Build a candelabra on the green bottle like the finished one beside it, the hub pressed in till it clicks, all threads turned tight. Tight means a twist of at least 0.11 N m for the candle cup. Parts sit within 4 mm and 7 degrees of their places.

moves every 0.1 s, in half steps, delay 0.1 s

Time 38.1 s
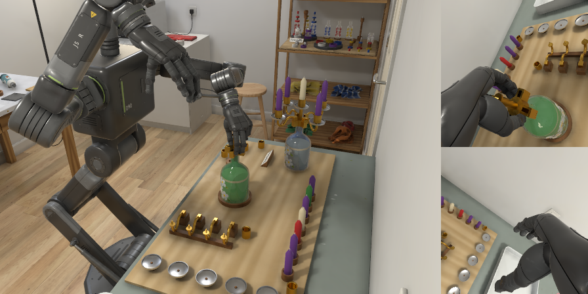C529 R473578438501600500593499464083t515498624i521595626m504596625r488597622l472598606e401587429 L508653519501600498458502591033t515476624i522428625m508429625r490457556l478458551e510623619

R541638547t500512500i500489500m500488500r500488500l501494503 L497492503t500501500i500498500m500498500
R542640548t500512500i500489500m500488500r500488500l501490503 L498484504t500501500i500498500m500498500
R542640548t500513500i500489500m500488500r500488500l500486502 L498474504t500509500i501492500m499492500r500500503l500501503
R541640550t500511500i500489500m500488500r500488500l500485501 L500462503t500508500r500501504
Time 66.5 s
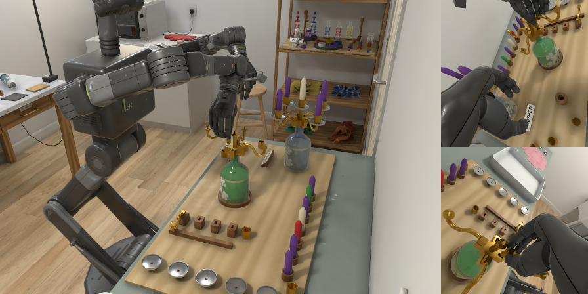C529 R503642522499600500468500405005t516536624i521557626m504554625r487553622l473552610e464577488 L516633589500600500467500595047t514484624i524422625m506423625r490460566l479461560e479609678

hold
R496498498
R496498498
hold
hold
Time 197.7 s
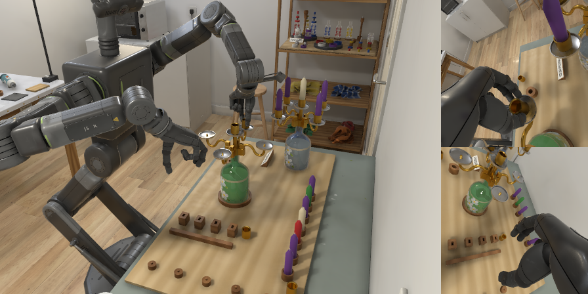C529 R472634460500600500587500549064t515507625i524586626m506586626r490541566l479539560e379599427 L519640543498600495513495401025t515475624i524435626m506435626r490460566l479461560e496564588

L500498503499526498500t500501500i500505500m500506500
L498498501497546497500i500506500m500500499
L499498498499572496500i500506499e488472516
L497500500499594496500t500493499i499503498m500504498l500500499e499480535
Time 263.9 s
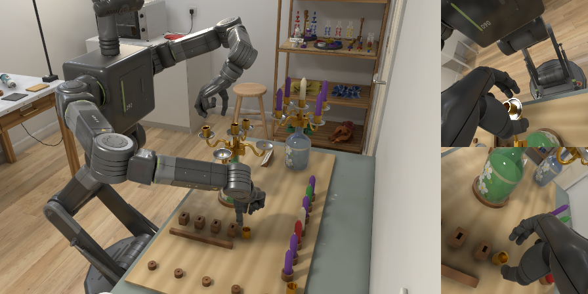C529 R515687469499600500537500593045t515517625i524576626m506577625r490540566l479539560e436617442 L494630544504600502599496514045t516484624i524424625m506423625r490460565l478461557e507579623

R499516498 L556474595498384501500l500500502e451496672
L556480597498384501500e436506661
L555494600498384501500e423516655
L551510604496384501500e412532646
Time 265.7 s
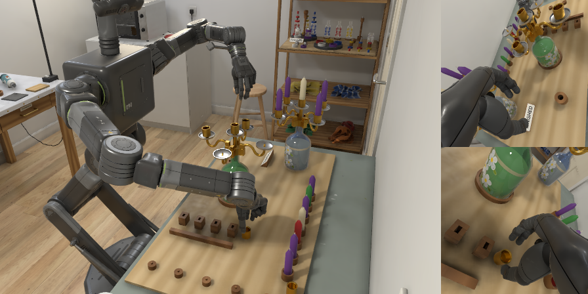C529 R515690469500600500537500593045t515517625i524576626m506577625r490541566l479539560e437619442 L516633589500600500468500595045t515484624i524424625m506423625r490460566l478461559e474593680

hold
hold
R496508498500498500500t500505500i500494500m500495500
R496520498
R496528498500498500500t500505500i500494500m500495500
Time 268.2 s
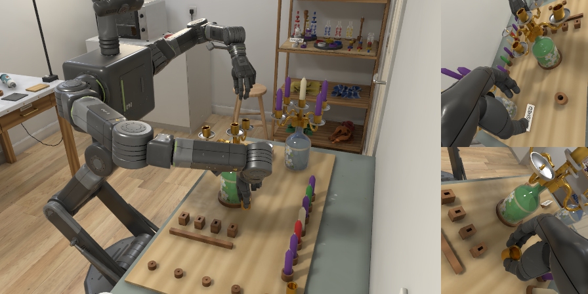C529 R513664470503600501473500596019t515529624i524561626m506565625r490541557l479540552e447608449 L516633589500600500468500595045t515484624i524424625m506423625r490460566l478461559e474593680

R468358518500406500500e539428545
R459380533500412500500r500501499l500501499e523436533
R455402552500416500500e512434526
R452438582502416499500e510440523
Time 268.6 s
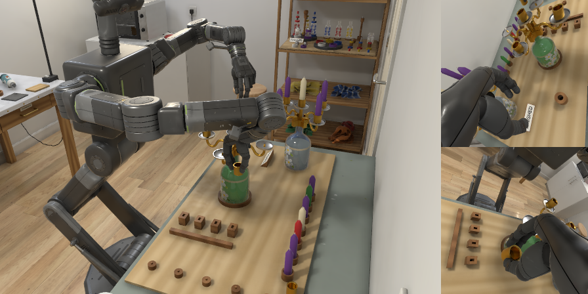C529 R506640477504600503423501563019t515529624i524561626m506565625r490542556l478541551e451594455 L516633589500600500468500595045t515484624i524424625m506423625r490460566l478461559e474593680

R453468599503420500500e515448532
R463492588501436502500e516468531
R476498561501456502500 L499496498
R488502532501476502500
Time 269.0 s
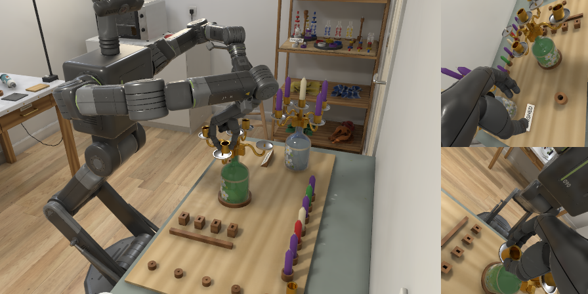C529 R499636494502600504403501523019t515529624i524561626m506565625r490542556l478541551e454587461 L516633589500600500468500595045t515484624i524424625m506423625r490460566l478461559e474593680

R492500512
R495500504502498499500
hold
R497498500500500500500
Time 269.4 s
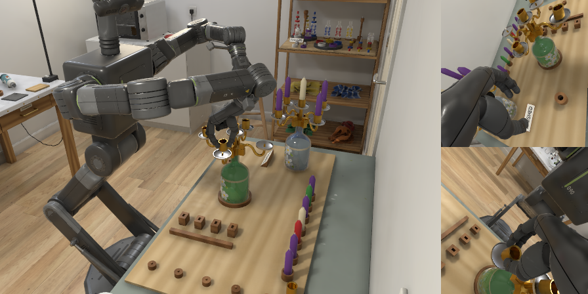C529 R499636495502600505402501519019t515529624i524561626m506565625r490542556l478541551e454587461 L516633589500600500468500595045t515484624i524424625m506423625r490460566l478461559e474593680

hold
hold
hold
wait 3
R496498498
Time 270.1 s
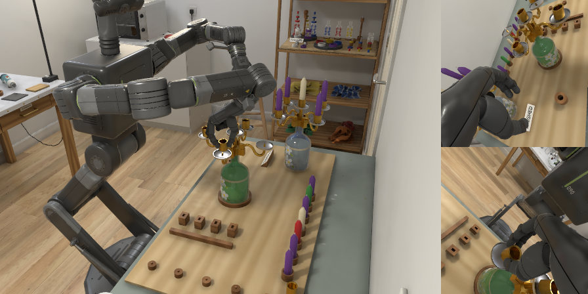C529 R499636495502600505402501519019t515529624i524561626m506565625r490542556l478541551e454587461 L516633589500600500468500595045t515484624i524424625m506423625r490460566l478461559e474593680

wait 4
R496502498
R496504498500500503500
R496506498
R496504498e504496505
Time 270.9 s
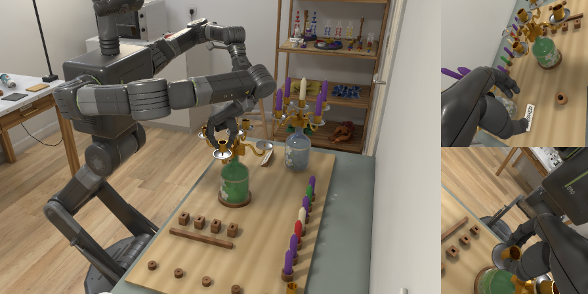C529 R498637495500600505402499519019t515529624i524561626m506565625r490542556l478541551e455588461 L516633589500600500468500595045t515484624i524424625m506423625r490460566l478461559e474593680

R497506500
R497504500
R497508500
R497506500
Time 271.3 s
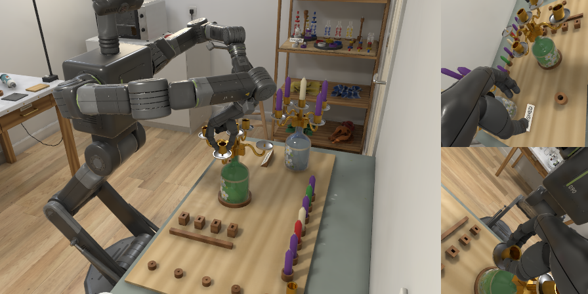C529 R498639495500600505402499519019t515529624i524561626m506565625r490542556l478541551e455588461 L516633589500600500468500595045t515484624i524424625m506423625r490460566l478461559e474593680

R497506500
hold
R497500497
hold
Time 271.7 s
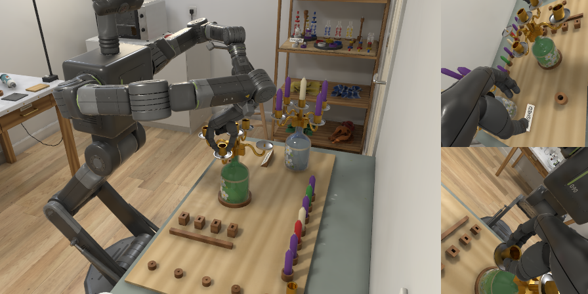C529 R498640495500600505402499519019t515529624i524561626m506565625r490542556l478541551e455588461 L516633589500600500468500595045t515484624i524424625m506423625r490460566l478461559e474593680

hold
R497498500501518502500t500516495i499491497m499490496
R497498500500540503500t501517495
R496500498501566504500e475504466
R496500498503586503500m500490496
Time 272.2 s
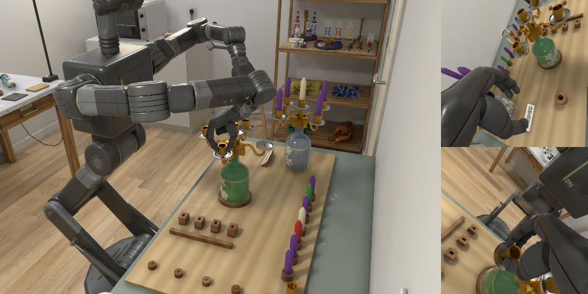C529 R498640495500600505407498536018t515529624i525560625m505565625r490542556l478541551e452589458 L516633589500600500468500595045t515484624i524424625m506423625r490460566l478461559e474593680

R496498498503602503500e442498439 Le500502500
R496498498502612506500
R496498498502616506500e414488432
R494498500502618506500
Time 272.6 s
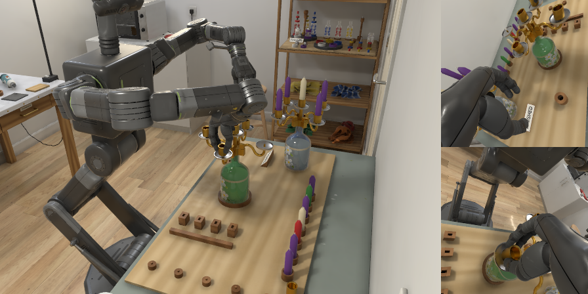C529 R498640496500600506452495588018t515529624i525560625m506565625r490542556l478541551e439588445 L516633589500600500468500595045t515484624i524424625m506423625r490460566l478461559e474593680

R494498500502616506500e402482442
R494500500504616505500e405472455
R494500500503610503500
R494500500501604504500e430440489
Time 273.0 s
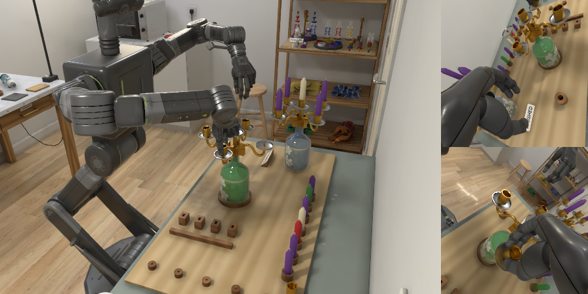C529 R498640496501600507521493598018t515529624i525560625m506565625r490542556l478541551e426585438 L516633589500600500468500595045t515484624i524424625m506423625r490460566l478461559e474593680

R496498498501594504500
R496500498500582503500e468406530
R497500500500574503500
R497500497500566503500
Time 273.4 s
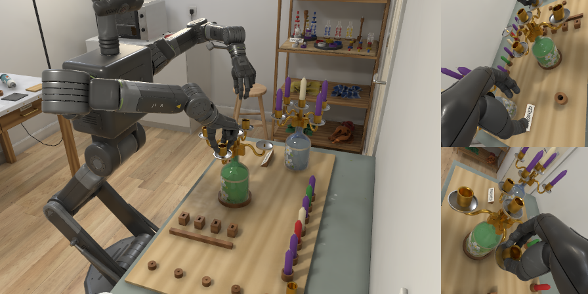C529 R498640497503600507580493560018t514530624i525560625m506565625r490542556l478541551e415566441 L516633589500600500468500595045t515484624i524424625m506423625r490460566l478461559e474593680

R496500495500558503500e504406568
R496500495498550504500e507444547
R496500495498546504500e507476523
R498500494498546501500e509496508
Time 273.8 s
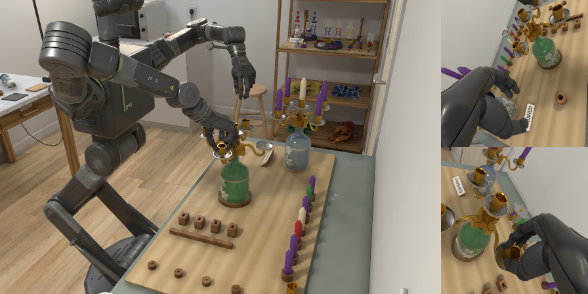C529 R498640497503600507596495526018t515530624i525560625m506565625r490542556l478541551e416553451 L516633589500600500468500595045t515484624i524424625m506423625r490460566l478461559e474593680

R497500497498556501500e516516494
R500500497498580504500e538536488
R502500496500600506500e562542499
R502500496500612506500
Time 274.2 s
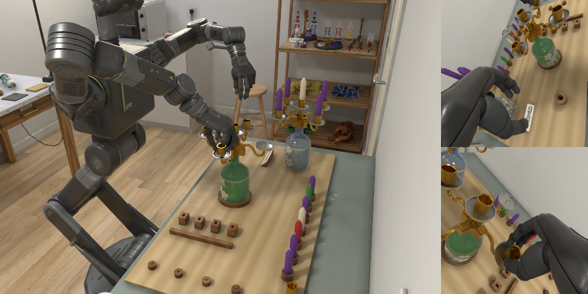C529 R498640497503600506598498481018t515530624i525560625m506565625r490542556l478541551e422558450 L516633589500600500468500595045t515484624i524424625m506423625r490460566l478461559e474593680

R502500496500616506500
R503500497500618506500
R502500496500618506500
R500498497502616506500e571500579
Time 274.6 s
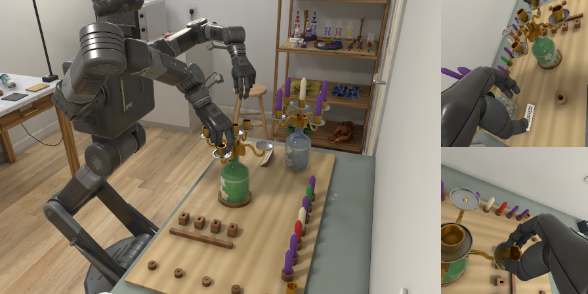C529 R498640497504600504555501417018t515529624i525560625m506565625r490542556l478541551e438556464 L516633589500600500468500595045t515484624i524424625m506423625r490460566l478461559e474593680

R500498497502616506500e568526557
R502498496502616506500
R500500494502616506500
R499500496502616506500e541528535
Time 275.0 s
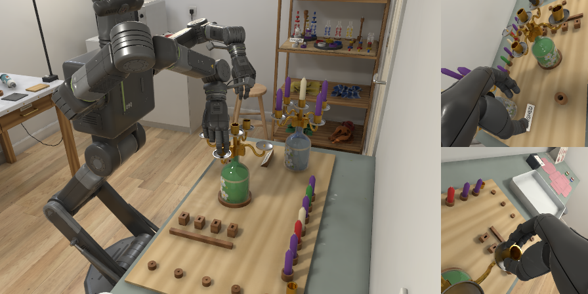C529 R499640496502600503478504402018t515529624i525560625m506565625r490542556l478541551e450562473 L516633589500600500468500595045t515484624i524424625m506423625r490460566l478461559e474593680

R496500495501602504500
R497498497500562503500
hold
R499498498500504500500
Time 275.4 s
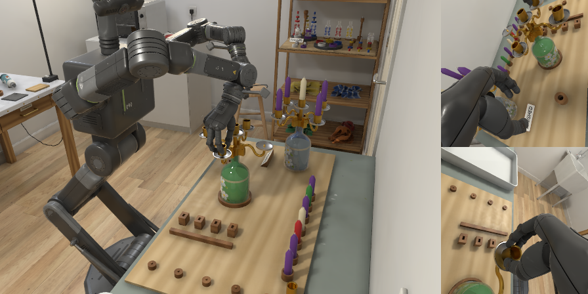C529 R499640496501600503429503430018t515529624i525560625m506565625r490542556l478541551e454565476 L516633589500600500468500595045t515484624i524424625m506423625r490460566l478461559e474593680

hold
Rt502515496m500490496
R497500500500498500500t501507499i499496499m500496499
R497500500500496500500t500499500i500501500m500501500
R499498498502492499500i500501500
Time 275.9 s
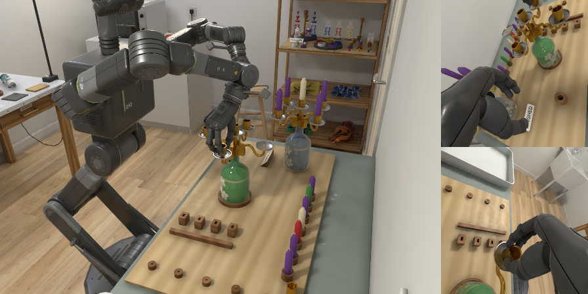C529 R499640496501600503429502430019t515529624i525560625m506565625r490542556l478541551e454565477 L516633589500600500468500595045t515484624i524424625m506423625r490460566l478461559e474593680

R499498498502486499500t500498500i500501500m500502500
R497498500500458497500t500498500i500502500m500502500e489484499
R497500503499418496500t500496500i500504500m500504500
R496498501500390494500t500494500i499510500m500506500r500500503l500500503
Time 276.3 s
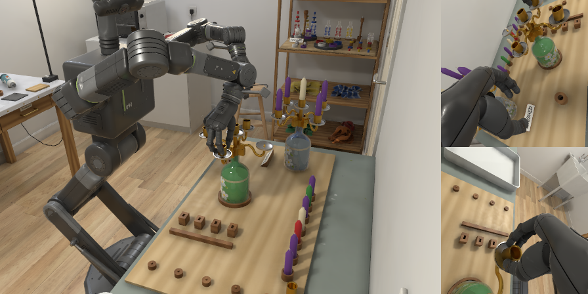C529 R499640496501600503444504417024t515526624i525563626m506568626r490542556l478541551e451563475 L516633589500600500468500595045t515484624i524424625m506423625r490460566l478461559e474593680

R496496501500382494500m500504500r500499504l500499503e452470460
R494496500500380494500r500500505l501498506
R494498500498382494500t500499500r500500504l501499503
R496500498499382496500r500500503l500500503e433500423
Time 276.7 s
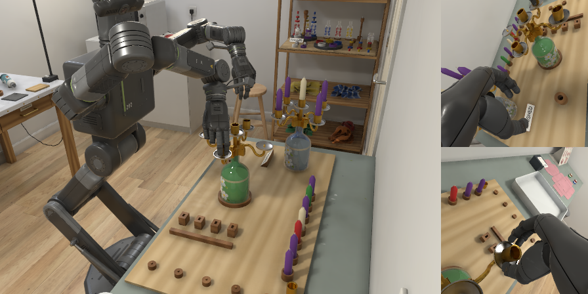C529 R498640497502600505522504403036t515521624i524572626m506573626r490542561l478540556e441559465 L516633589500600500468500595045t515484624i524424625m506423625r490460566l478461559e474593680

R497498497499380496500r500500502l500500502
R497498497500380494500r500500502e418526412
R496500498499380493500
R496498498499390493500r500499501l501500501
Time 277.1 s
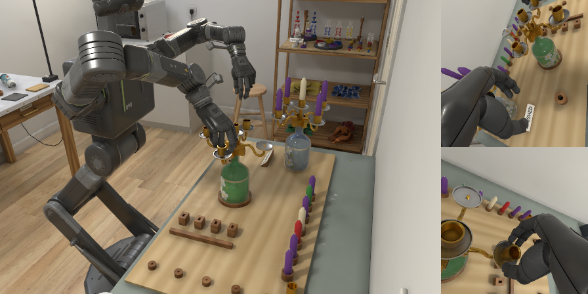C529 R498640497501600505586502450037t515521624i524573626m506573626r490542564l478540558e426563448 L516633589500600500468500595045t515484624i524424625m506423625r490460566l478461559e474593680

R497498497499402496500r500499501e437542443
R499500496499412496500
R502500496499418496500r500499501l500499501e467554459
R500498497500420494500e480568462
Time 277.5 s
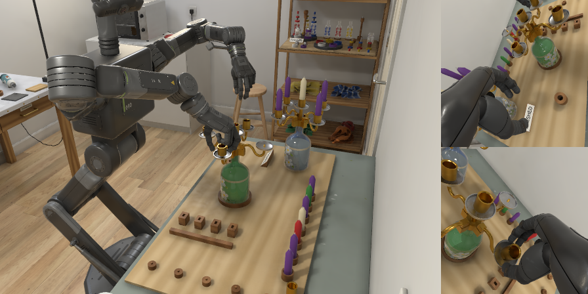C529 R498640496501600504599498514037t515521624i524573626m506573626r490541565l479540559e416572438 L516633589500600500468500595045t515484624i524424625m506423625r490460566l478461559e474593680

R500498497500420494500e491580465
R500500497499418496500e508594472
R499500498499416496500e520600480
R499498498499412496500e534598494
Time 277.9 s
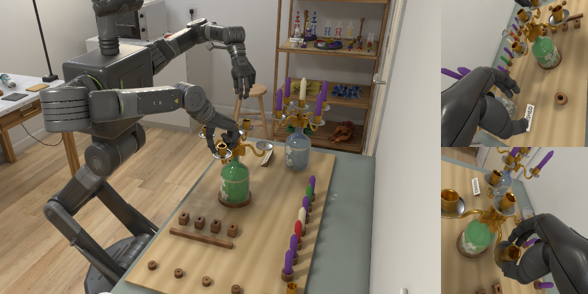C529 R498640496501600504577496563037t515521624i524573626m506573626r490540566l479539560e417589433 L516633589500600500468500595045t515484624i524424625m506423625r490460566l478461559e474593680

R499500498498400494500
R499498498498386494500
R500498500499380493500
R500498500499378493500
